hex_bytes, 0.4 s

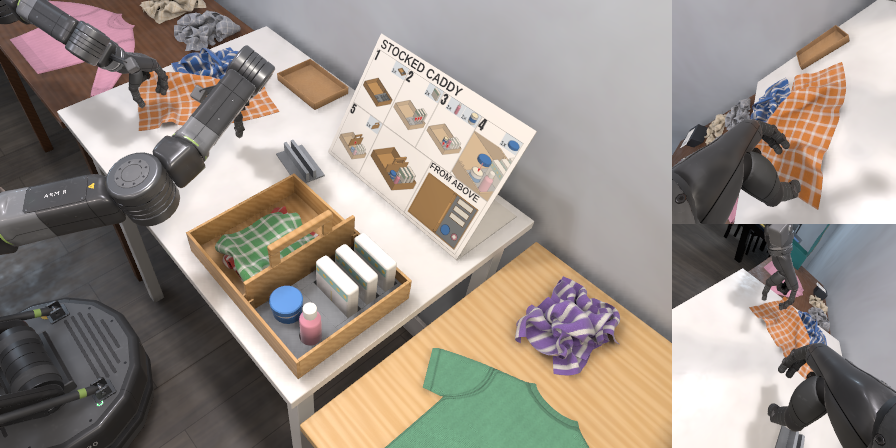R -223 832 1009, 0 100 0, -53 0 85, 47, tips 15 16 124, 24 78 125, 6 78 125, -10 40 66, -21 39 60. L -447 880 1172, 0 100 1, -56 1 -83, 48, tips 15 -15 124, 24 -78 125, 6 -78 125, -10 -41 66, -21 -39 59. Base. Camera 1805, 1 76 65, 100 -1 0

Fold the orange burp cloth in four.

8007EB8007F98007A581F8008008008008008008008008008008008008008008008858418508027FA731803800800800800800800800800800800800800800800800800800800
